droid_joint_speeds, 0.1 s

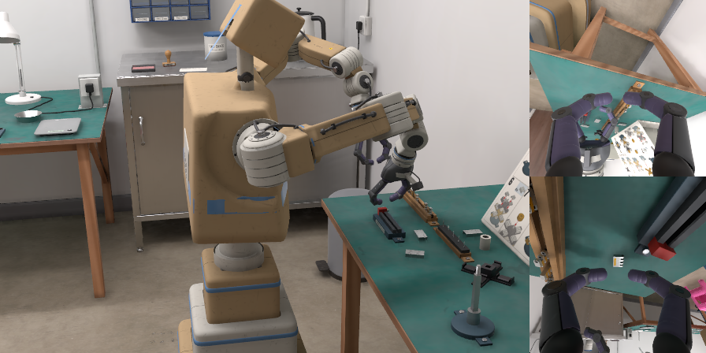R joints 105 -14 -113 58 -52 35 -28, 411 87 24, -14 36 -92, -93 -36 0, 27, tips 0 -22 130, 0 21 130. L joints 125 47 -123 109 -50 20 -2, 431 233 80, 14 -37 -92, 93 37 0, 13, tips 0 15 130, 0 -15 131. Torso joints 385. Base. Camera -156 -1520 729, 14 93 -35, 99 -16 -2

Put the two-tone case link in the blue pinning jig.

[-0.01, 0.04, 0.03, 0.09, 0.00, -0.06, 0.02, 0.78, 0.000, 0.000, 0.000, 0.000, 0.000, 0.000, 0.00, 0.00, 0.00, 0.00, 0.00, 0.00, 0.00, 0.89, 0.000, 0.000, 0.000, 0.000, 0.000, 0.000, 0.000, 0.000, 0.000, 0.00]
